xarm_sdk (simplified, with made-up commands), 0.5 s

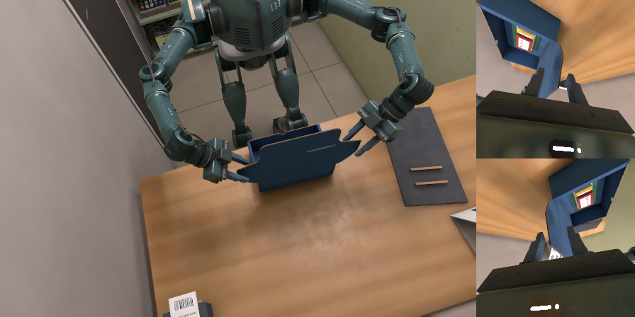R 645 -174 185, 15 67 -73, -97 25 4, 44. L 649 143 181, 15 -66 -74, 97 26 -3, 44. Base. Camera 1050 -170 971, -49 -1 -87, 20 97 -13
right.set_servo_cartesian([644.6, -174.2, 184.6, 177.2, 43.2, -106.3])
right.set_gripper_position(343)
left.set_servo_cartesian([648.7, 143.0, 181.4, -177.7, 42.5, 106.4])
left.set_gripper_position(340)
base.move(0.0, 0.0, 0.0)

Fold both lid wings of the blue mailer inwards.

right.set_servo_cartesian([644.4, -174.0, 183.8, 176.6, 43.5, -106.7])
right.set_gripper_position(1)
left.set_servo_cartesian([645.3, 139.9, 181.3, -177.7, 42.5, 106.4])
left.set_gripper_position(0)
base.move(0.2, 0.0, 0.0)
